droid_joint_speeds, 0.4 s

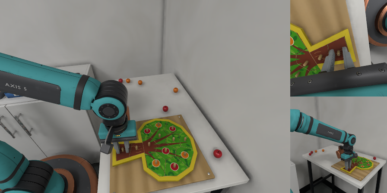R joints 35 -14 127 0 67 -91, 405 -246 29, 0 0 -100, -83 56 0, 22. Base. Camera 299 -536 483, 48 64 -60, 78 -62 -4

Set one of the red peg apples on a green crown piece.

[0.00, -0.01, -0.02, 0.00, 0.03, 0.00, 0.64, 0.000, 0.000, 0.000]
